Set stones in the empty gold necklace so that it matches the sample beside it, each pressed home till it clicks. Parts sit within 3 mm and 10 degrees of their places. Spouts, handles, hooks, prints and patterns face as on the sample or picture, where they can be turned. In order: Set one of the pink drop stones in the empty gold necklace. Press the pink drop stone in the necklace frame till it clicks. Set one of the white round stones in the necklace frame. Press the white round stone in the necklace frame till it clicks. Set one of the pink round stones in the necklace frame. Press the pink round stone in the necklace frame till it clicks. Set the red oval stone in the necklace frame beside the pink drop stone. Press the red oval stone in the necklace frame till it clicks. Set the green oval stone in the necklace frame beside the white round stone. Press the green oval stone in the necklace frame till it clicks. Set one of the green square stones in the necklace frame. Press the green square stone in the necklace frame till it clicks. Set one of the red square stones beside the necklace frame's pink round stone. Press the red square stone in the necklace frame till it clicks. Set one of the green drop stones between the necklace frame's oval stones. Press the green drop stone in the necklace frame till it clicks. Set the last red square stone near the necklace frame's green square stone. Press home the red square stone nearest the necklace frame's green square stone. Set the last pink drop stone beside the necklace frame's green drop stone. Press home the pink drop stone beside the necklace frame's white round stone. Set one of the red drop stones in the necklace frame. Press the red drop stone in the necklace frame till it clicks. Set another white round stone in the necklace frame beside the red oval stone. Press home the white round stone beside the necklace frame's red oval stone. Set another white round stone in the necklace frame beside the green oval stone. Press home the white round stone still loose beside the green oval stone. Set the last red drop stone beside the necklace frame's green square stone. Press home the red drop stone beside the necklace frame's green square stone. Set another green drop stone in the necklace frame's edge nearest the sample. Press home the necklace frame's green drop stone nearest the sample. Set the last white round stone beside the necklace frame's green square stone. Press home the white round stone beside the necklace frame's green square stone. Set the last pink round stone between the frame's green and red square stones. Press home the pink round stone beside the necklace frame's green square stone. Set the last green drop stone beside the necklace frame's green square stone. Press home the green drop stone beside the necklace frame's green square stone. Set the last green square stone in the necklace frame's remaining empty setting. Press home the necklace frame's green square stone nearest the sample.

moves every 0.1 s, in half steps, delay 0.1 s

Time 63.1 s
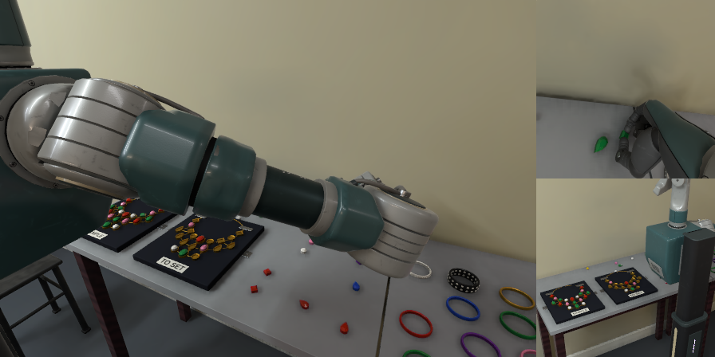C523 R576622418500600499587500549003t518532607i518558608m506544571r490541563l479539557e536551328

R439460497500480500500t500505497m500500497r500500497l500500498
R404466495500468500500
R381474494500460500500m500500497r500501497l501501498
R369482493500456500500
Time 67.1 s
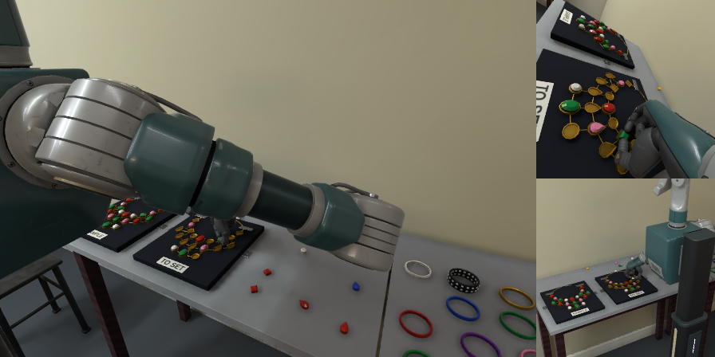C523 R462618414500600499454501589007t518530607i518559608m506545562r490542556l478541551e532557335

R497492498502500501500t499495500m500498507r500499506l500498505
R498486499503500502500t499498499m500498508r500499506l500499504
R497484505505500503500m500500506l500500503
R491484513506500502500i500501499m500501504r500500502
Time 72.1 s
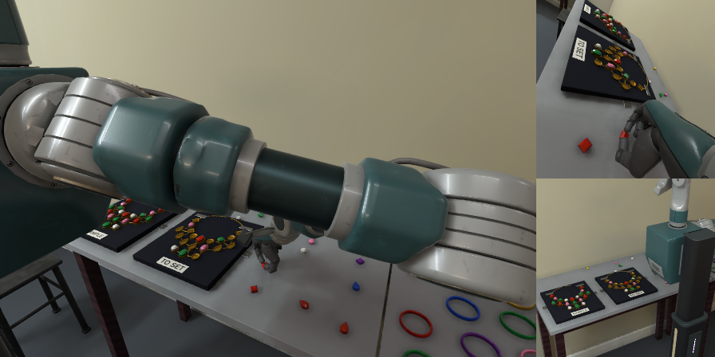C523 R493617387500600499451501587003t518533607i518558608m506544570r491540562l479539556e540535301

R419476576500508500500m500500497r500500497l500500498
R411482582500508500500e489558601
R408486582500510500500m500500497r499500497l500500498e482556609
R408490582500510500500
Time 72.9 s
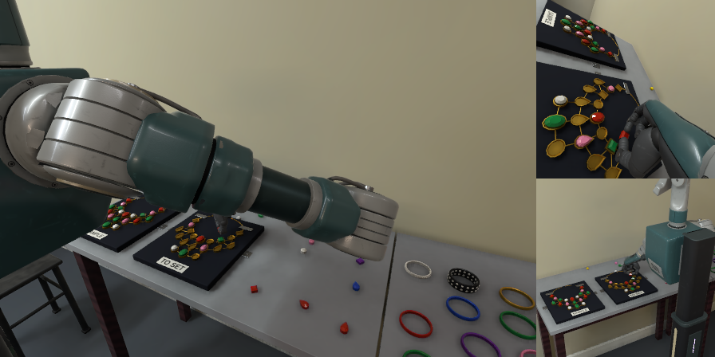C523 R460612420501600498461502592003t518533607i518558608m507544563r490541557l479541552e531556340

R412500580503510499500e431530598
R419504573501508498500
R430508564501506498500r500502499
R450512546500504500500
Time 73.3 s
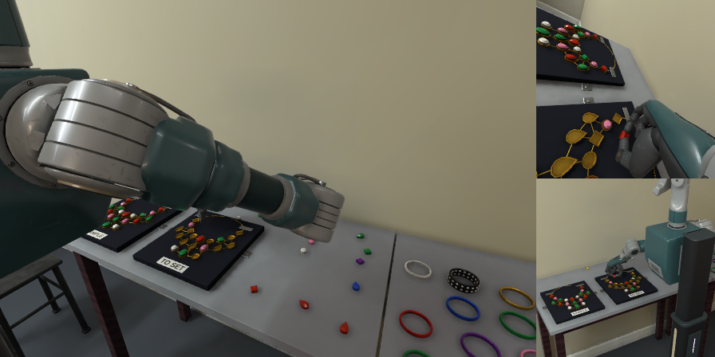C523 R443613436501600498467502594004t518533607i518558608m506545563r490542556l478542551e518563360

R465514530502504501500
R481510514
hold
hold
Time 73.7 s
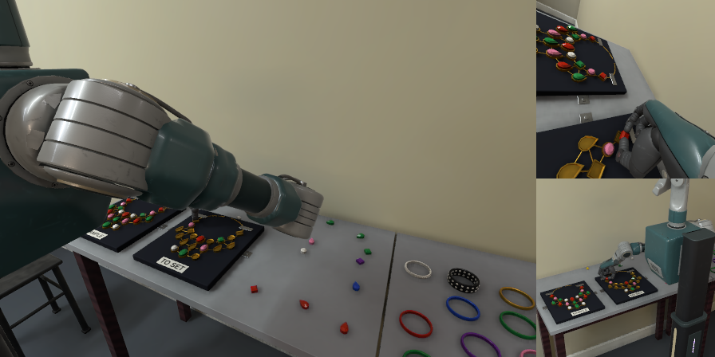C523 R437615442501600499469501595004t518533607i518558608m506545563r490543556l478542551e510566367

hold
R501504498
R501510498500498500500
R501514498
R498512499
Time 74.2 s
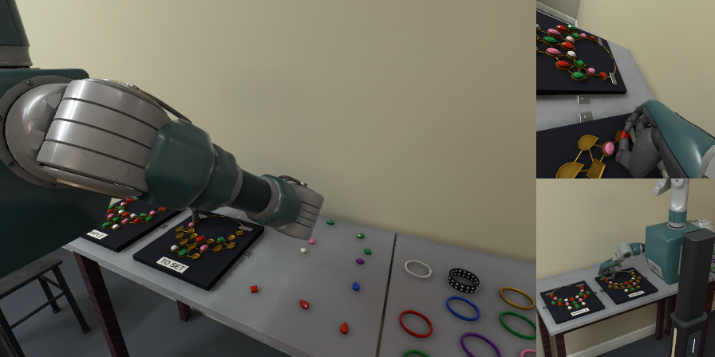C523 R438616441500600499468501595004t518533607i518558608m506545563r490543556l478542551e510566366

hold
hold
hold
hold
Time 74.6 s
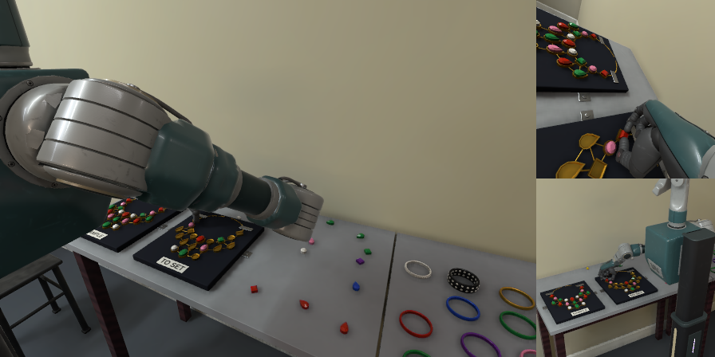C523 R438617442500600499468501595004t518533607i518558608m506545563r490543556l478542551e509567366

R498500499t500502498i501496498
R498502499t500499500i500499500
Ri500501500
Rt500498500i500502500
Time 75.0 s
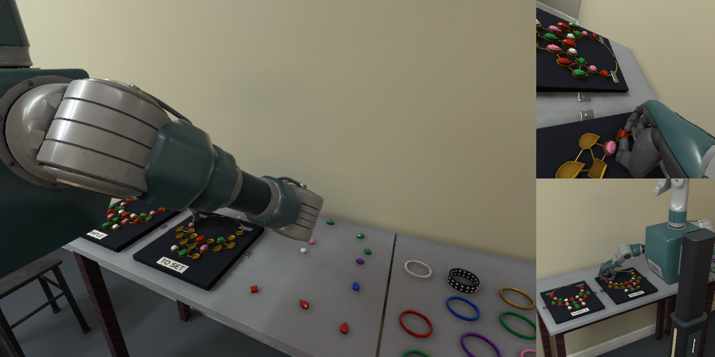C523 R438617442500600499468501595004t518533607i518558608m506545563r490543556l478542551e509567366

Rt500497500i500503500
Rt500497500i499503500
R497492501t500493500i499508499m500499504r500498504l500499503
R497486501503500499500t500496500m500498507
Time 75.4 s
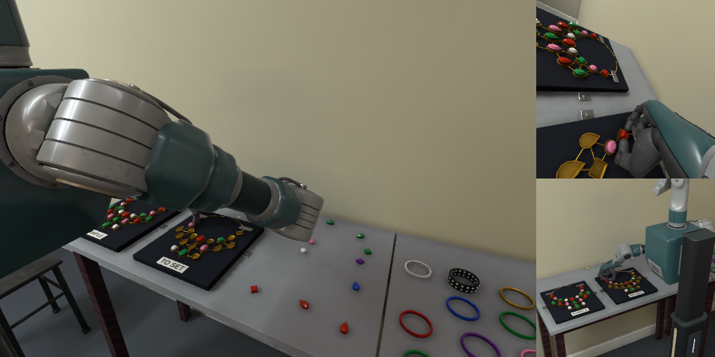C523 R438618441500600499468501595008t518530607i518561608m506545563r490543556l478542551e509567366

R494482505506500502500m500498507r500498507l501498506
R492486512508500503500m500500506
R491494520508500503500m500501505l500500503
R489500524507500500500r500500502l500500502
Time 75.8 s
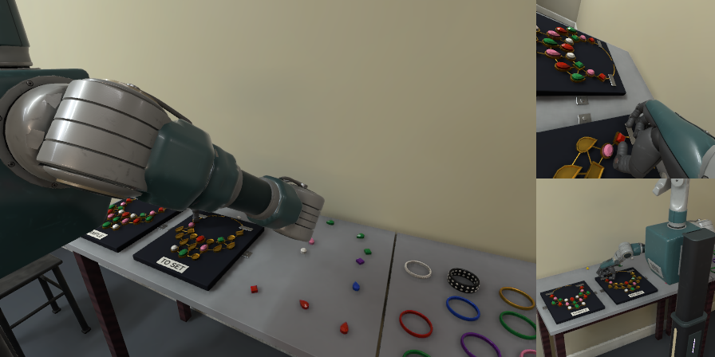C523 R437615443499600502468498595015t518525607i517568607m506543571r490541562l479539557e510567366

R492506516504500501500r500500502l500500502
R494510505r500500502
R498514499r500500502
R498516499
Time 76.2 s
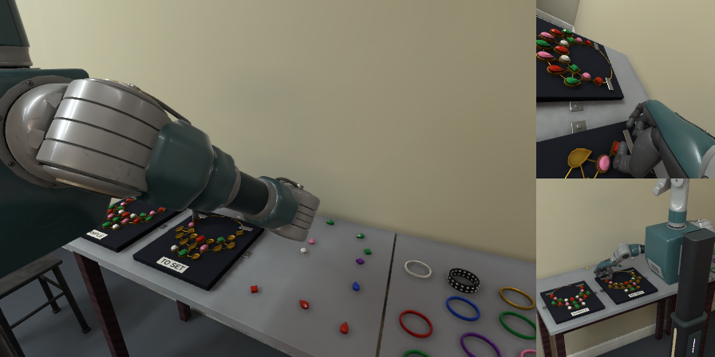C523 R436616446498600505468494595015t518525607i517568607m506544574r490540565l478539559e508567367

R498520499
R498522499
Rt500499502
hold
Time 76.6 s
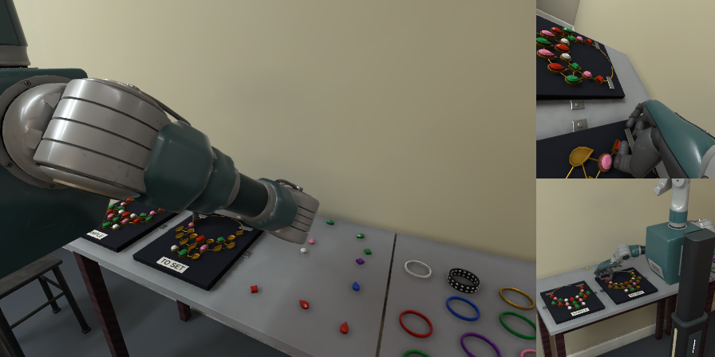C523 R436617446498600506468494595014t517527604i517568607m506544574r490540566l478539559e507568367

R499518502
Rt501498503
R499516502t501497504i500501500
R500496500t501496504e506494499
R504478501500502500500t501496505e511486502
R524474504500514500500e514488497
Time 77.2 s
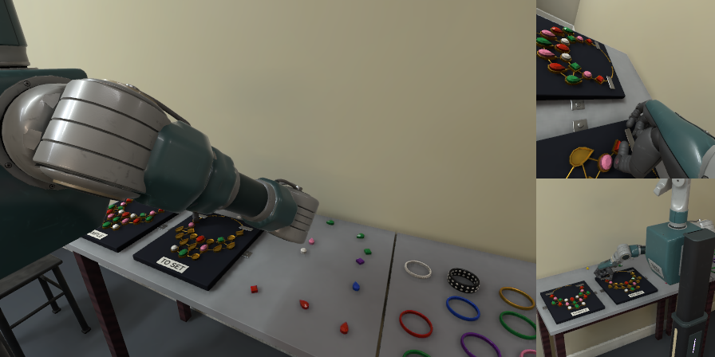C523 R436617446499600505468495595015t517526606i517569608m506544574r490540566l478539559e507568367

R549478507498530499500t499500500
R581490512492548497500t500501498
R601496518488560499500
R612500520487566501500t500501498
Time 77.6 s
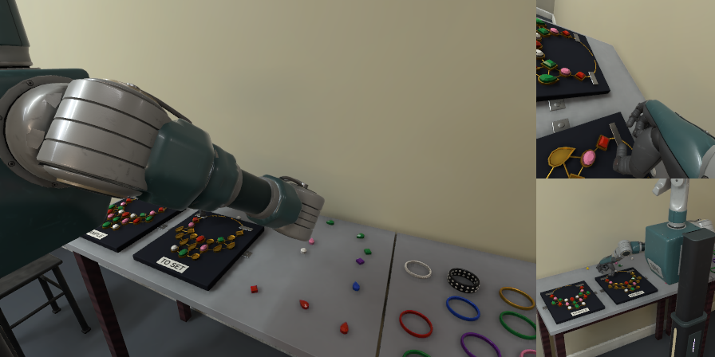C523 R445613448500600503486497599018t517523608i517569608m506544574r490540566l478539559e510566366

R615502520487568501500e509492497
R615510520487568501500
R612520520489566502500
R601528518491560503500
